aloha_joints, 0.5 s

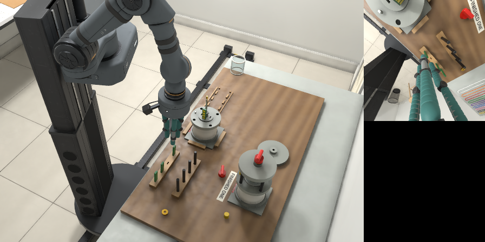R joints 92 -86 39 127 -4 21 -84, 338 -185 126, -5 1 -100, 95 -32 -5, 26. Torso joints 908. Base. Camera 482 -1013 1070, -9 69 -72, 99 13 0
[1.604, -1.499, 0.673, 2.209, -0.070, 0.362, -1.464, 0.21, 0.908, 0.000, 0.000, 0.000]

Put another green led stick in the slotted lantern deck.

[1.618, -1.504, 0.759, 2.200, -0.037, 0.271, -1.431, 0.21, 0.908, 0.000, 0.000, 0.000]
